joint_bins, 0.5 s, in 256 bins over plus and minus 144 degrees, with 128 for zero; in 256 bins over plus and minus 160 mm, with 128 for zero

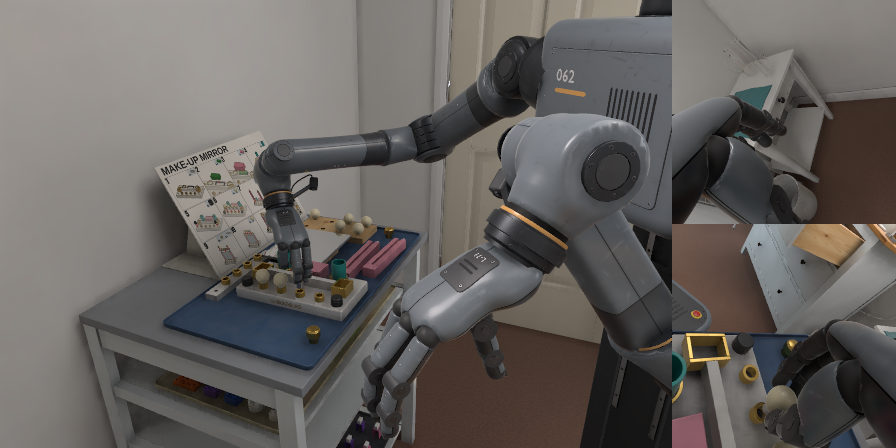R joints 9 55 -8 92 92 -89 -83, 468 -374 865, 0 0 -100, -5 100 0, 20, tips 16 30 123, 25 67 124, 6 66 124, -14 43 56. L joints 5 0 -12 140 -7 -108 9, 453 203 1042, 0 0 -100, -100 0 0, 96, tips 17 13 122, 29 -106 123, 6 -107 125, -18 -107 121. Torso joints 712. Camera 627 522 1346, -24 -89 -38, -96 28 -4

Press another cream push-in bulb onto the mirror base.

128 128 127 127 127 128 128 13 128 128 128 128 128 128 128 128 128 128 128 128 128 128 128 128 128 128 128 255 128 128 128 128 128 128 128 128 128 128 128 128 128
